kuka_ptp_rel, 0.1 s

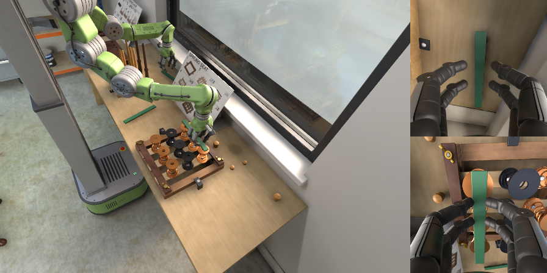R joints 46 0 42 58 136 125 -91, 391 -520 145, 0 0 -100, -100 -1 0, 15, tips 18 -14 146, 18 17 146, -18 17 145, -18 -15 146. L joints -3 23 10 54 146 108 -18, 572 171 74, -1 0 -100, 97 23 -1, 36, tips 19 26 147, 18 -26 146, -18 -26 147, -18 26 146. Torso joints 822. Base. Camera -2 -1045 911, 42 52 -75, 84 -54 9

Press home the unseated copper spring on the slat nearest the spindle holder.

R: GRIP(0.3)
L: PTP_REL {A1 -0.02, A2 0.05, A3 -0.14, A4 -0.15, A5 0.16, A6 -0.33, A7 0.17}
